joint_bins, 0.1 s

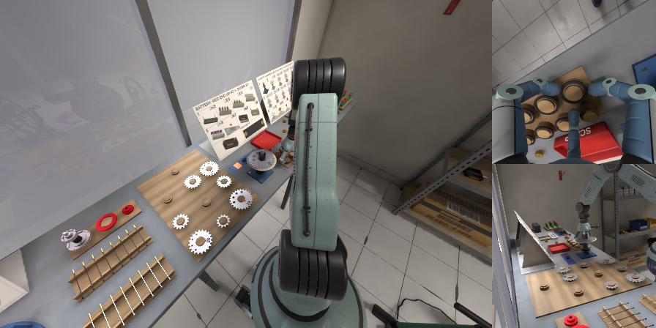R joints 60 40 96 10 41 -95, 244 -468 22, 0 0 -100, 89 46 0, 47, tips 0 -31 133, 27 16 132, -27 16 132. Torso joints 280. Base. Camera 22 149 673, 42 -52 -74, -77 -63 0

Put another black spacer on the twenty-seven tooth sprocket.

128 129 128 128 127 128 85 128 128 128 128 128 128 128 128 128 128 128 128 128
